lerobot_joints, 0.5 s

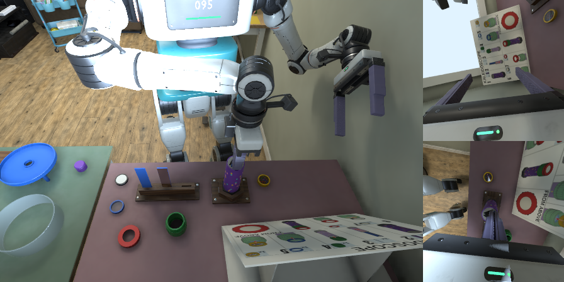R joints 89 7 -88 75 -91 92 -10, 491 14 914, 0 0 -100, 98 -20 0, 2. L joints -1 37 24 130 -116 68 -97, 505 307 1020, 84 -38 -39, -38 11 -92, 128. Torso joints 340. Base. Camera 786 -145 1386, -62 18 -76, 24 97 3
{"right_j1.pos": 89.4, "right_j2.pos": 6.5, "right_j3.pos": -87.5, "right_j4.pos": 74.6, "right_j5.pos": -91.1, "right_j6.pos": 92.2, "right_j7.pos": -10.4, "right_grip.pos": 1, "left_j1.pos": -0.7, "left_j2.pos": 37.2, "left_j3.pos": 23.9, "left_j4.pos": 130.2, "left_j5.pos": -116.4, "left_j6.pos": 67.9, "left_j7.pos": -96.8, "left_grip.pos": 100, "t1.pos": 340.3, "forward.pos": 0.0, "left.pos": 0.0, "turn_left.pos": 0.0}

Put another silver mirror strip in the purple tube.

{"right_j1.pos": 89.4, "right_j2.pos": 6.5, "right_j3.pos": -87.5, "right_j4.pos": 74.6, "right_j5.pos": -91.1, "right_j6.pos": 92.2, "right_j7.pos": -10.4, "right_grip.pos": 13, "left_j1.pos": -0.7, "left_j2.pos": 37.2, "left_j3.pos": 24.0, "left_j4.pos": 130.2, "left_j5.pos": -116.4, "left_j6.pos": 67.9, "left_j7.pos": -96.8, "left_grip.pos": 100, "t1.pos": 340.3, "forward.pos": 0.0, "left.pos": 0.0, "turn_left.pos": 0.0}
